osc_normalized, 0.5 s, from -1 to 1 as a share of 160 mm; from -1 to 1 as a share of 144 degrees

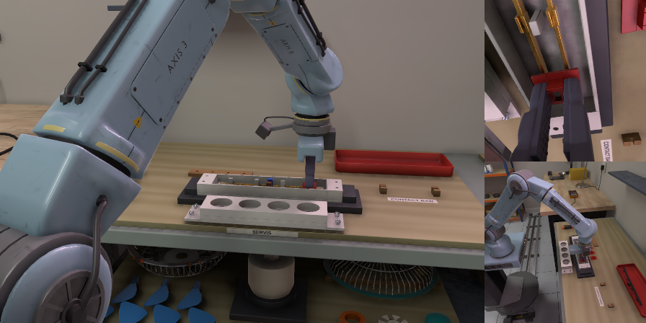R 587 -229 60, -1 0 -100, 100 0 -1, 11. Base. Camera -241 -236 367, 94 15 -32, 16 -99 -1

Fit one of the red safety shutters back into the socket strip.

[0.000, -0.001, 0.000, 0.002, -0.003, 0.000, 0.40, 0.000, 0.000, 0.000]
